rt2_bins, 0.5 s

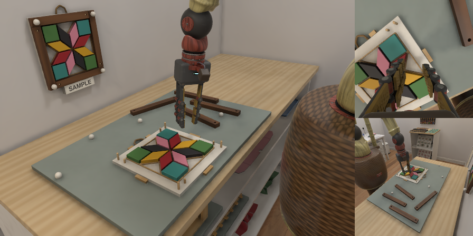R 471 113 100, 8 7 -99, -47 -88 -10, 35. Base. Camera 17 668 477, 59 -66 -46, -76 -65 -4

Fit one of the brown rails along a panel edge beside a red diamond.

0 174 43 126 118 139 180 188 128 128 128
